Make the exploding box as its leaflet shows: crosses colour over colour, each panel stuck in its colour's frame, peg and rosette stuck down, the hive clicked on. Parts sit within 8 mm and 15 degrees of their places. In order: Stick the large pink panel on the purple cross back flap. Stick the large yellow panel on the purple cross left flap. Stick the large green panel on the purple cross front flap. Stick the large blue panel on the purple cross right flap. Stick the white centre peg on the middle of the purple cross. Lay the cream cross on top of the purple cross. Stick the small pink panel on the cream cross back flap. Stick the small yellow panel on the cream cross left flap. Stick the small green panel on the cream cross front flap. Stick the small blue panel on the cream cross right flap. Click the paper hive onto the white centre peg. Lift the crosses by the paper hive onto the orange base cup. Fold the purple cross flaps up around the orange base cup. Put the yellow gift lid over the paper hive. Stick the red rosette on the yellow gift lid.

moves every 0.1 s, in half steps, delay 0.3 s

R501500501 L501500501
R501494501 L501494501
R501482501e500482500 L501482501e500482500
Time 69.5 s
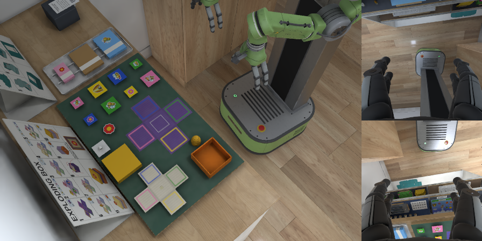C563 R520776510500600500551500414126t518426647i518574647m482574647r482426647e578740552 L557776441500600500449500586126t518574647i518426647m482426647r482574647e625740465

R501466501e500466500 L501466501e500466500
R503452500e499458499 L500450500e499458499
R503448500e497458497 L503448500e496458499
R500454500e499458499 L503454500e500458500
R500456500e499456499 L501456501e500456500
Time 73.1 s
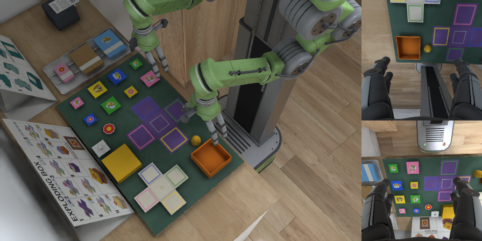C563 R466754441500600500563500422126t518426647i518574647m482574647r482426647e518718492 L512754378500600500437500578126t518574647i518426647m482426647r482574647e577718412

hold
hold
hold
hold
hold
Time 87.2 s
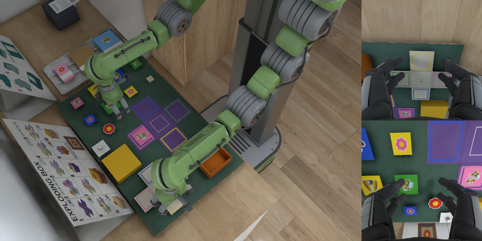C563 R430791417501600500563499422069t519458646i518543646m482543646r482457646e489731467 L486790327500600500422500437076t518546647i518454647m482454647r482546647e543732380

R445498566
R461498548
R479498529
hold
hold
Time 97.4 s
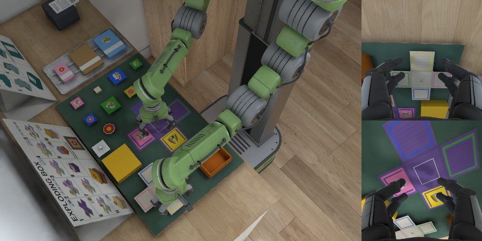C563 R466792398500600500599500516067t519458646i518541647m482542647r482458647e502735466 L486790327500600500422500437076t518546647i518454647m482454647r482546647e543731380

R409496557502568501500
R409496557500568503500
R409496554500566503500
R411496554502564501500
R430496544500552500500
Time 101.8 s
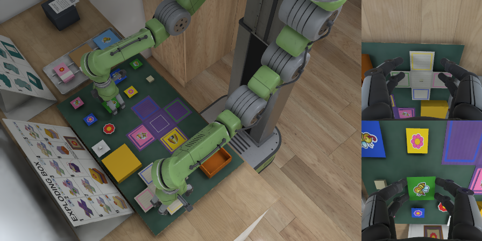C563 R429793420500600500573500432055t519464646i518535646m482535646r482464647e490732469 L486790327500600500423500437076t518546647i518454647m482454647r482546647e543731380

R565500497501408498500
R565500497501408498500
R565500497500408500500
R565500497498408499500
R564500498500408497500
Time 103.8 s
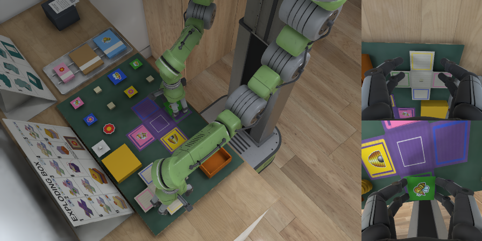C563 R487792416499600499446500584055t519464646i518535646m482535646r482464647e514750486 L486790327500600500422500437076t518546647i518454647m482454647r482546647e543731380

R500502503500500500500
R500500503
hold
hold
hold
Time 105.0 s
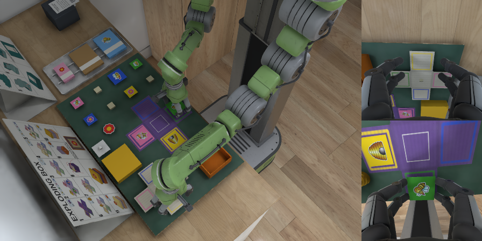C563 R488793416500600500442500582055t519464646i518535646m482535646r482464647e514752486 L486790327500600500422500437076t518546647i518454647m482454647r482546647e543731380

hold
Re498516493 Le498508499
L502496501
Re496520492 Le498514499
Re496518492 Le497516497
Re496518492 Le497518497
Re498510493 Le495512496
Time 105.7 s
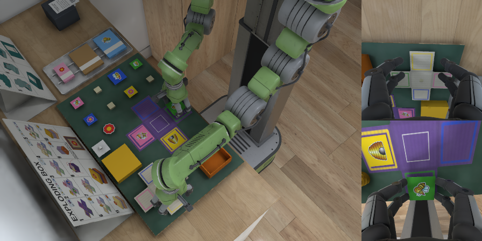C563 R488793416500600500442500582055t519464646i518535646m482535646r482464647e513756485 L486790327500600500422500437076t518546647i518454647m482454647r482546647e543734380

hold
Re500500497 Le497508497
hold
L500500503
hold
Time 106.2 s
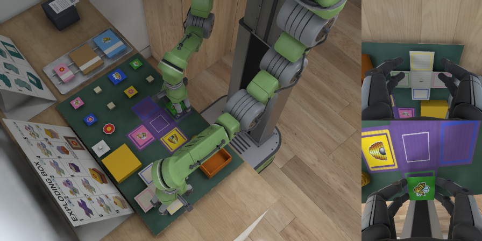C563 R488793416500600500442500582055t519464646i518535646m482535646r482464647e513758484 L486790327500600500423500437076t518546647i518454647m482454647r482546647e542737379

hold
hold
R504512501500494500500
R507524501500488500500
R506530502500490500500
R503524503500494500500t500503500i500498500m500497500r500505500
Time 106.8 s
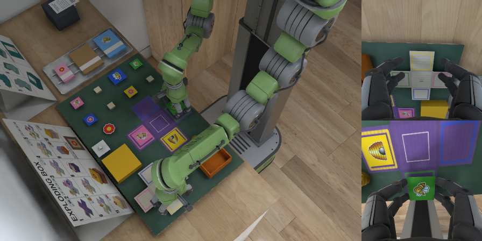C563 R489794416500600500441500581055t519464646i518535646m482535646r482464647e513758484 L486790327500600500422500437076t518546647i518454647m482454647r482546647e542737379

Rt500501500i500499500m500499500r500502500
Rt500499500i500501500m500501500r500499500
Rt500498500i500501500m500501500r500498500
Rt500497500i500502500m500502500r500498500
Ri500502500m500502500r500497500
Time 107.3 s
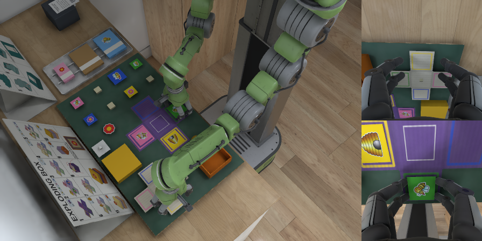C563 R489799416500600500437500578057t519463646i518536647m482536647r482464647e514760486 L486790327500600500422500437076t518546647i518454647m482454647r482546647e542738379

Ri500503500m500503500
R502500501
Rt500503500i500497500m500497500r500503500
R502498501500508500500t500509500i500491500m500491500r500509500
R502494501500516500500t500512500i500488500m500488500r500512500
R500494503500512500500t500501500i500498500m500498500r500502500
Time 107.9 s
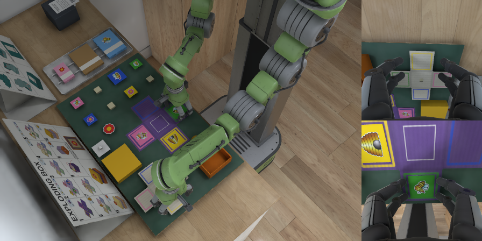C563 R489799416500600500437500578062t519461646i518539647m482539646r482461647e514760486 L486790327500600500422500437076t518546647i518454647m482454647r482546647e542738379

Rt500504499i500494499m500494499r500506499
Rt500504500i500496500m500496500r500504500
Rt500504500i500495499m500495499r500506499
Rt500501500i500499500m500499500r500502500
R502504501t500501500i500498500m500498500r500502500
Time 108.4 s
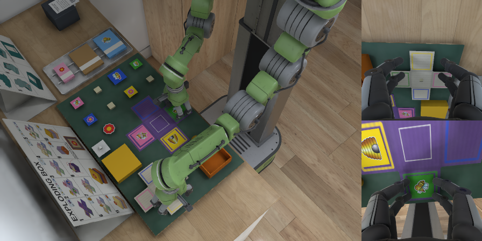C563 R489798416500600500443500582043t519470646i518529646m482529646r482470647e513759485 L486790327500600500422500437076t518546647i518454647m482454647r482546647e542738379

R502510501t500503499i500495499m500496499r500505499
R502510501t500499500i500501500m500501500r500500501
R500512503t500500501i500501501m500501501r500499501
hold
Ri500500501m500500501r500500501
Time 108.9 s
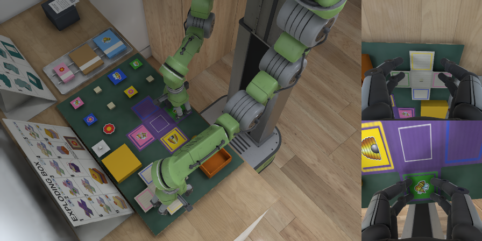C563 R489799416500600500443500582034t519474646i518524646m482524646r482475646e513760486 L486790327500600500422500437076t518546647i518454647m482454647r482546647e542737379

Rt500503500i500496500m500496500r500503500
Ri500497500m500498500r500502500
Rt500501500i500499500m500499500r500501500
R501508506r500499500 L502500501
R502500507i500502501m500501501e502488504 Le502492501
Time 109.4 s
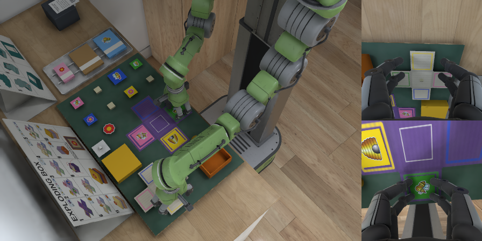C563 R489799416500600500443500582033t518474647i518524646m482524646r482477646e513760485 L486790327500600500423500437076t518546647i518454647m482454647r482546647e542737379

R502488507m500502501e502478504 Le502484501
R502478504t500499500i500503501m500503501r500497501e500470503 Le500478503
R502474501e500474500 L502498504e500482503
R503502503e498504499 L503498503e498502499
hold
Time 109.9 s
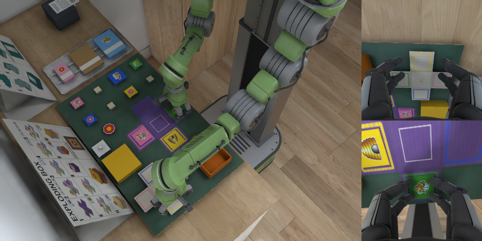C563 R489797416500600500443500582033t519475647i518524646m482524646r482477646e514756486 L486790327500600500422500437076t518546647i518454647m482454647r482546647e542735380

L502500501
hold
hold
R494482508500510500500
R484466513500524500500t500497500i500503500m500503500r500497500
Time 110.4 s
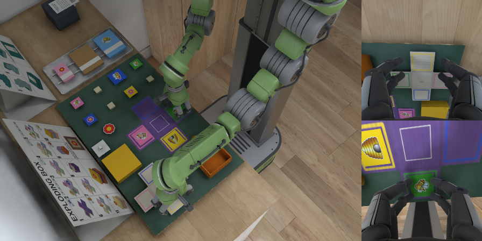C563 R489797416500600500443500582035t519474646i518525647m482526647r482474647e514756486 L486790327500600500422500437076t518546647i518454647m482454647r482546647e543735380

R464472525500552500500t500492500i500509500m500509500r500491500
R447488536500578500500t500487500i500514500m500514500r500486500
R436496543500592500500t500487500i500514500m500514500r500486500
R433498546500596500500t500491500
R435498545502598501500
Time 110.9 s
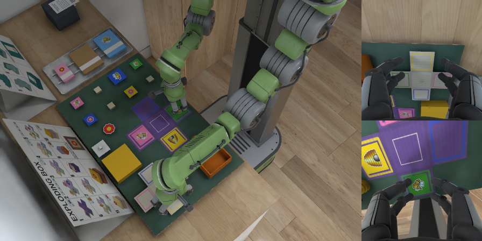C563 R486792419500600500460500592042t519471647i518528647m482529647r482471647e513756486 L486790327500600500422500437076t518546647i518454647m482454647r482546647e543735380

R436498543502598501500
R435498545502596501500
R433498543500596503500
R436498543500596503500
R435498545502596501500
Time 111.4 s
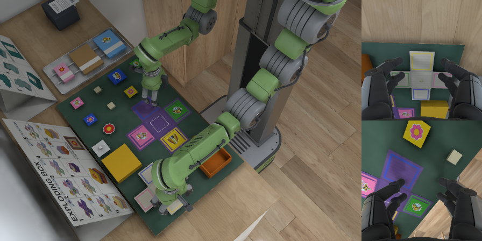C563 R466792431501600500552500585068t519458647i518542647m482542647r482458647e513754487 L486790327500600500422500437076t518546647i518454647m482454647r482546647e543735380

R436496543502596501500
R435496545502596501500e473498488
R435496545502596501500e470498489
R436496543502596501500e465496489
R434496542502596501500
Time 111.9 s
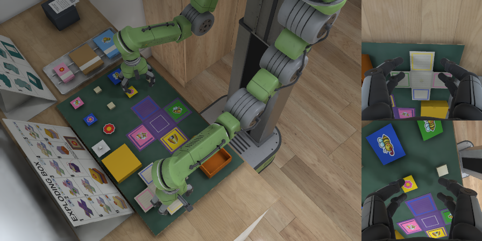C563 R449791443501600500599499514068t519458647i518542647m482542647r482458647e508752484 L486790327500600500422500437076t518546647i518454647m482454647r482546647e543735380

R439498540500592500500
R451496535500574503500
R467496525500552503500
R484498513502528501500
hold
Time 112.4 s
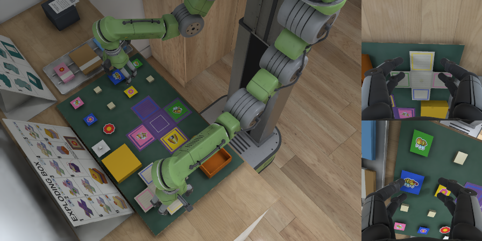C563 R432791454501600499575499434068t519458647i518542647m482542647r482458647e499750482 L486790327500600500422500437076t518546647i518454647m482454647r482546647e543735380

hold
hold
hold
hold
hold
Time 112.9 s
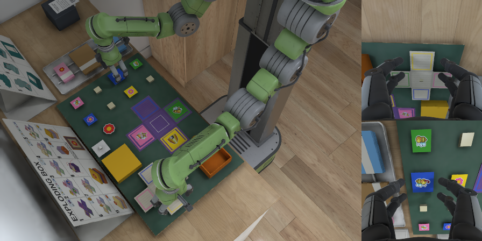C563 R428791456500600500563500422068t519458647i518542647m482542647r482458647e498750482 L486790327500600500422500437076t518546647i518454647m482454647r482546647e543735380

R503498500
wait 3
R503516500
R503532500
R504538501
R504534501
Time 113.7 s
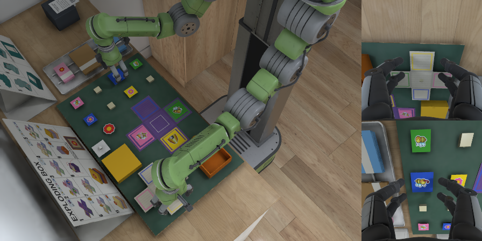C563 R428791456500600500563500422068t519458647i518542647m482542647r482458647e498750482 L486790327500600500422500437076t518546647i518454647m482454647r482546647e543735380

R504522501
R502508501
hold
Rt500503500i500497500m500497500r500503500
Rt500509500i500492500m500492500r500508500
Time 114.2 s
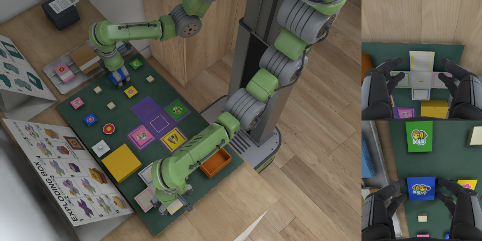C563 R429799456500600500563500422069t519458647i518542647m482542647r482458647e500752482 L486790327500600500422500437076t518546647i518454647m482454647r482546647e543735380

Rt500502500i500497500m500497500r500503500
Rt500503499i500493499m500494499r500506499
Rt500503499i500494499m500494499r500506499
Ri500494499
Rt500504500i500495500m500495500r500505500
hold
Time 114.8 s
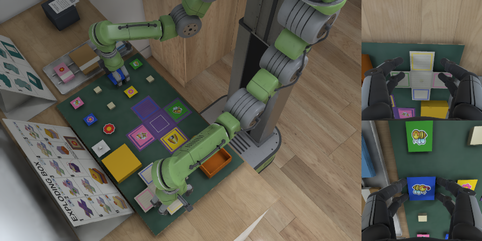C563 R429799456500600500563500422058t519463646i518537646m482537646r482463646e500752483 L486790327500600500422500437076t518546647i518454647m482454647r482546647e543735380

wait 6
R505498497
R508496494
R508494494
R508488494
R508472494500504500500
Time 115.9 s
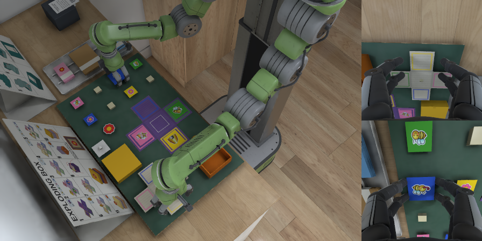C563 R429799455500600500563500422055t519463646i518534647m482534646r482463647e500752482 L486790327500600500422500437076t518546647i518454647m482454647r482546647e543735380

R513460487498516499500
R531468466498546499500
R551482441500578500500
R564492428500594500500
R567496425500598500500e519492495
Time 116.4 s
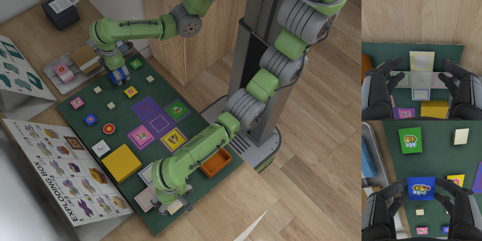C563 R433793451500600500550500413055t519464646i518535647m482535647r482464647e501750482 L486790327500600500422500437076t518546647i518454647m482454647r482546647e543735380

R564500426498598499500e512496492
R564500426498598499500
R564500426498598499500
R560504430498594499500
R546516447497570500500
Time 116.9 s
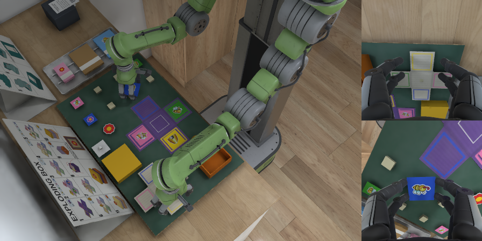C563 R449792431500600500466500406055t519464646i518535647m482535647r482464647e506747481 L486790327500600500423500437076t518546647i518454647m482454647r482546647e543735380

R530526470497542500500
R513520487498520499500
hold
hold
hold
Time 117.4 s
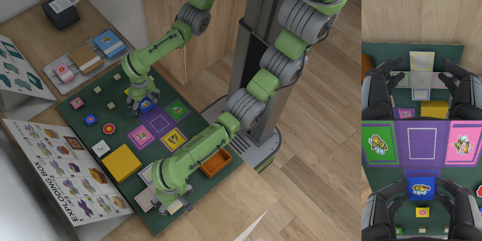C563 R459795419500600500423500436055t519464646i518535647m482535647r482464647e507746479 L486790327500600500422500437076t518546647i518454647m482454647r482546647e543735380

hold
R502504501
R502510501
R500514500
R499512502t500503500i500498500m500498500
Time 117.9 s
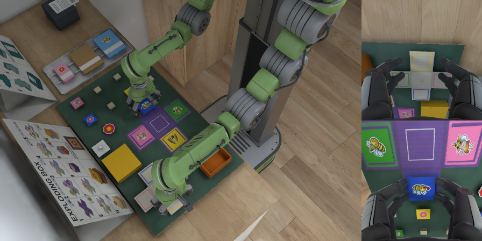C563 R459796419500600500422500437055t519464646i518535647m482535647r482464647e507746479 L486790327500600500422500437076t518546647i518454647m482454647r482546647e543735380

Rt500501500i500499500m500499500r500501500
R500502503t500499500i500501500m500501500r500499500
Rt500498500i500501500m500501500r500498500
Rt500498500i500502500m500502500r500498500
Rt500497500i500503500m500503500r500497500
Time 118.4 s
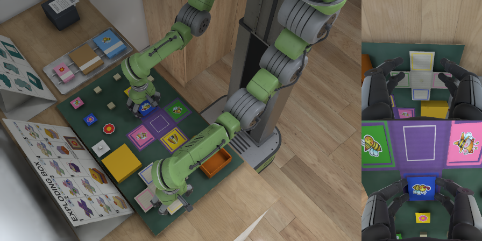C563 R459799419500600500422500437057t519463647i518536647m482536647r482463647e507747479 L486790327500600500422500437076t518546647i518454647m482454647r482546647e543735380

Rt500498500
Rt500499500
R502498501t500503500i500497500m500497500r500503500
R502496501t500509500i500491500m500491500r500509500
R502492501t500512500i500488500m500488500r500512500
Rt500501500i500498500m500498500r500502500
Rt500504499i500494499m500494499r500506499
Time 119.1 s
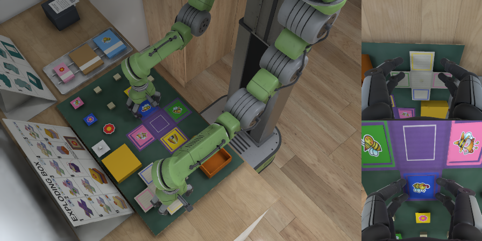C563 R459799419500600500422500437059t519462647i518537647m482537647r482462647e507747479 L486790327500600500422500437076t518546647i518454647m482454647r482546647e543735380

Rt500504500i500497500m500497500r500504500
Rt500504499i500495499m500495499r500505499
Rt500500501i500499500m500499500r500501500
R502504501t500501500i500498500m500499500r500502500
R502510501t500503499i500496499m500496499r500505499
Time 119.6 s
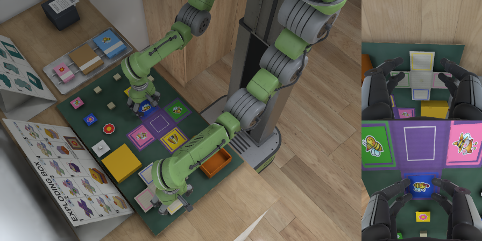C563 R459798419500600500422500437039t519472646i518527646m482527646r482472646e507746479 L486790327500600500422500437076t518546647i518454647m482454647r482546647e543735380

R502510501t500501500i500500501m500500501r500500501
R502510501t500503499i500496499m500496499r500504499
Rt500502500
Rt500500501i500503501m500502501r500500501
R502510504m500504501
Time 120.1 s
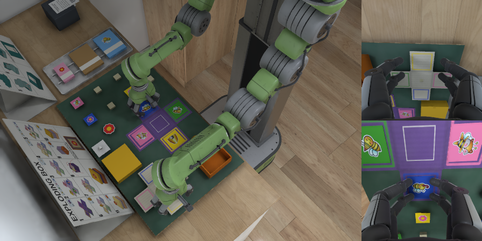C563 R459799419500600500422500437034t519474646i518524646m482524646r482474646e507747479 L486790327500600500422500437076t518546647i518454647m482454647r482546647e543735380

Ri500505502m500505502r500497502
R502508504i500505502m500505502r500496502
R502496504i500506502m500505502
R500478500t500497500i500507501m500506501r500494501
R479464478t500492500i500512500m500511500r500490500
R457460454t500488500i500511499m500512499r500488499
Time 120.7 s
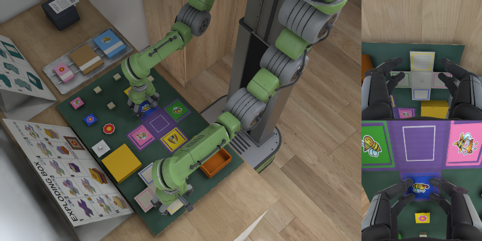C563 R459799419500600500422500437034t518475647i518524646m482525646r482476646e507747479 L486790327500600500422500437076t518546647i518454647m482454647r482546647e542735380

R441472436i500508499m500508499
R433484427r500495500
R430490424499498502500i500501500m500501500
R430492424e436474424 Le498496499
R432492426
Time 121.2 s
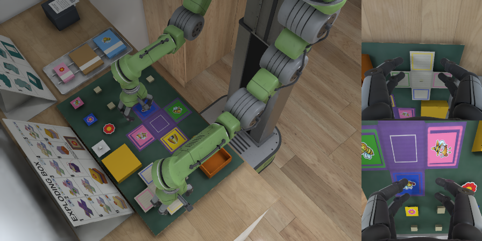C563 R449792409501600500422500437060t518463647i518538647m482538647r482462647e495741465 L486790327500600500422500437076t518546647i518454647m482454647r482546647e543735380

R432492426
R432490426
R433492427
R448494444
R464494462
